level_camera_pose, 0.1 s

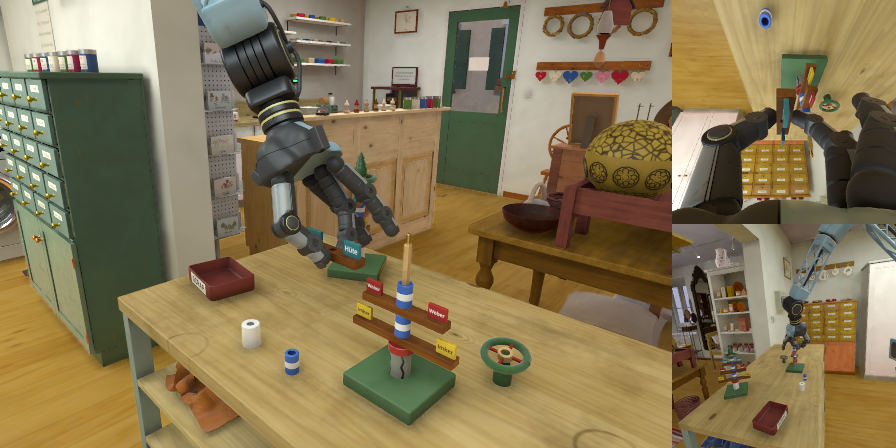R -5 223 582, 37 87 -32, 70 -4 71, 15, tips 0 -21 175, 30 97 175, 0 18 178, -30 95 176. Camera 431, 0 31 95, 100 -1 0
R499556395537587468570496571015t500500500i500500500m500500500r500500500

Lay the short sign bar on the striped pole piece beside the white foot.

R492568397537587468570497571000t500507498i500498501m500488496r500499500
